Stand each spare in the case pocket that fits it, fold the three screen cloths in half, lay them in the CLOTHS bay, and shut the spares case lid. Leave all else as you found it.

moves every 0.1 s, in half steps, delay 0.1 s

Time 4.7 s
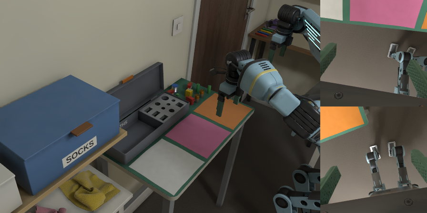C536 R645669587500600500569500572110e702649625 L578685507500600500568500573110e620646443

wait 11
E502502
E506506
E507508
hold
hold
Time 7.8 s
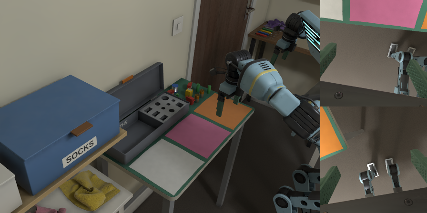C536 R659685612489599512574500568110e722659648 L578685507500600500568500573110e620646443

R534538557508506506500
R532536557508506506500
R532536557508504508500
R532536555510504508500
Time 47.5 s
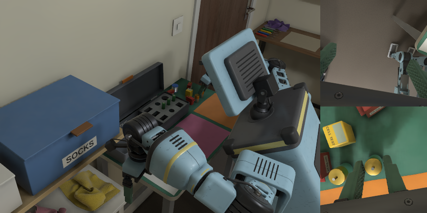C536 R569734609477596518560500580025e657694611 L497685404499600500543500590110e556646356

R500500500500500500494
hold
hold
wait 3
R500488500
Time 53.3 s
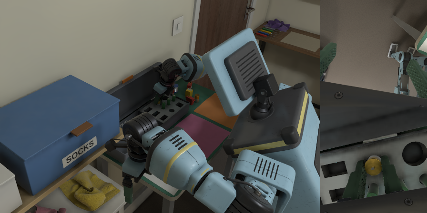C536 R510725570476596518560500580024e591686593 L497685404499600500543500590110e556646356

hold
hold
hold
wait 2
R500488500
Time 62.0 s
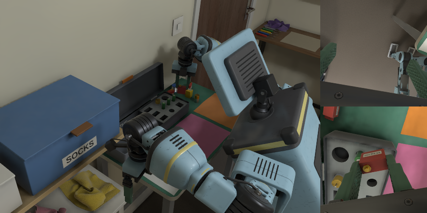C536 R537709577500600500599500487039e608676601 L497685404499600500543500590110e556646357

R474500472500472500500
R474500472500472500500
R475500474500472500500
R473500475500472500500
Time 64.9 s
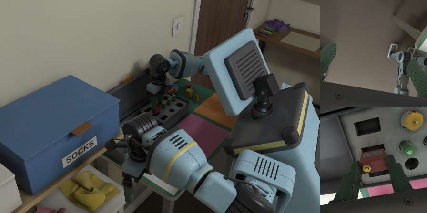C536 R509717549500600499559500581039e579679578 L497685404499600500543500590110e556645356

R498506501
R500506500
R500506500
R500506500
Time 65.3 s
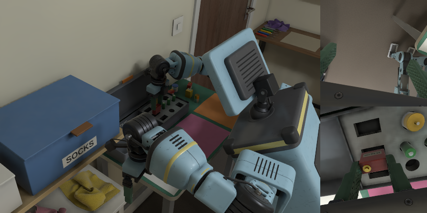C536 R509719549500600499559500581039e578680578 L497685404499600500543500590110e556645356

R500508500502498499500
R500508500
R500510500500500500500
R500510500
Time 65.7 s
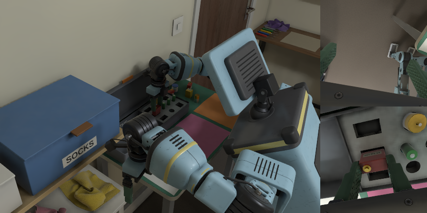C536 R509720549500600500558500581039e578681578 L497685404499600500543500590110e556645356

R500510500
R500516500
R500520500
R500526500
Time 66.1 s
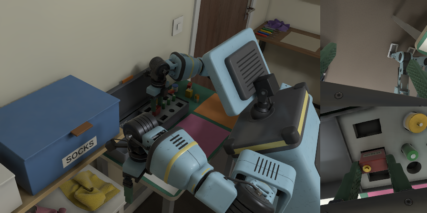C536 R509722549500600500559500581039e578681579 L497685404499600500543500590110e556645356

R500518500
R500506500
hold
R500502500
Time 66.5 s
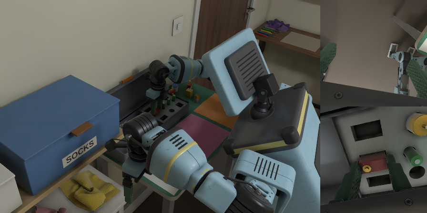C536 R509725549500600500558500581039e578683579 L497685404499600500543500590110e556645356

hold
hold
R500500500500500500510
hold
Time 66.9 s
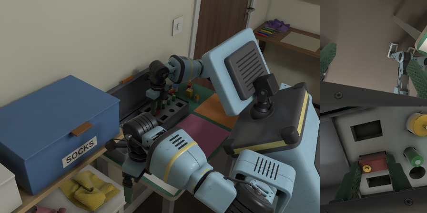C536 R509725549500600500558500581048e578683579 L497685404499600500543500590110e556645356

hold
hold
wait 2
R500488500
R500476500
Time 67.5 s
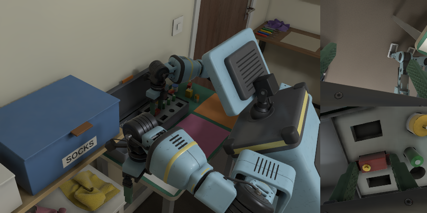C536 R509723549500600500558500581049e578683579 L497685404499600500543500590110e556645356

R503466500
R505460504
R514454512501500502500
R527456519
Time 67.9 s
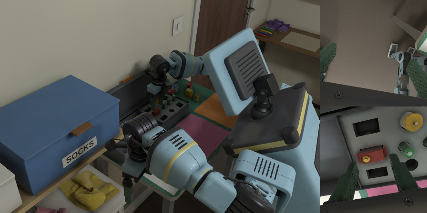C536 R511714551500600500558500581049e579678579 L497685404500600500543500590110e556645356

R546474538504500505500
R561496554506500508497e565498566
R570506562506502508500e580502572
R572506561506502508500
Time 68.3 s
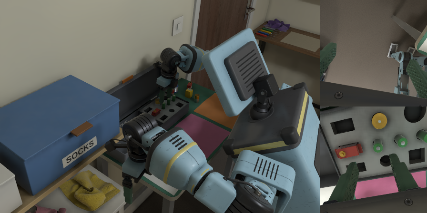C536 R522713560495600504559500581049e592677592 L497685404500600500543500590110e556646357

R569506561506500508500
R569508561506500508500
R570508562507502510500
R572506561509502508497
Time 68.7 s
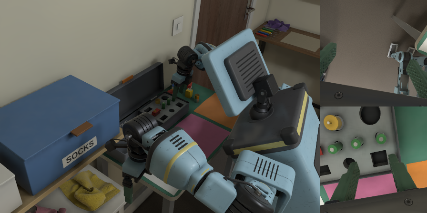C536 R537714574487599509559500581046e610680603 L497685404500600500543500590110e556646357

R572506561508500507500
R570506562506500508500e595512528
R570506562506502508500e598512523
R568506559507502510500
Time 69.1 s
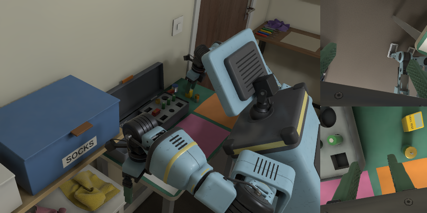C536 R553716587481597514560500580043e631683610 L497685404499600500543500590110e556645357

R557516552506500508500
R543524543505500506497
R521534527
R505544514
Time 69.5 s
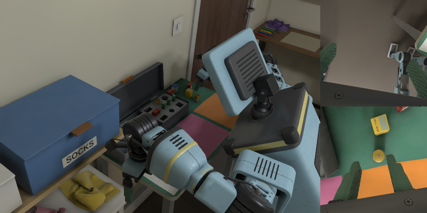C536 R562720596476596517560500580040e645688611 L497685404499600500543500590110e556645356

R496548505
R495546504
R497538502
R498532501
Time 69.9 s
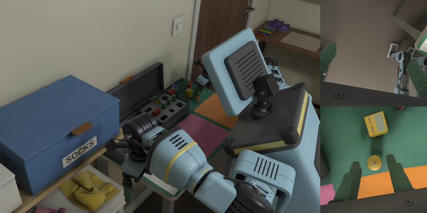C536 R561731597477596518560500580040e646691611 L497685404499600500543500590110e556645357

R500524500
R500518500
R500510500
hold
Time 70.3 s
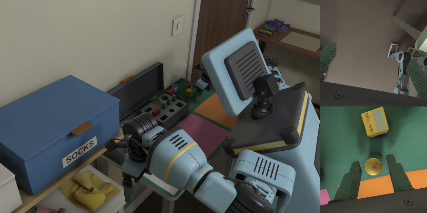C536 R561734597476596518560500580040e647692612 L497685404499600500543500590110e556645357

hold
R500500500500500500494
hold
R500500500500500500494
hold
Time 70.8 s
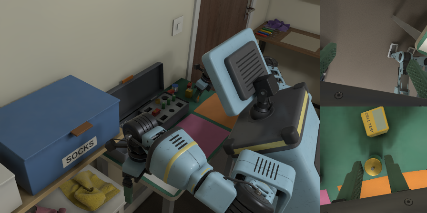C536 R561734597476596518560500580029e647692612 L497685404499600500543500590110e556645357

R500500500500500500494
hold
R500500500500500500494
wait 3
R500486500
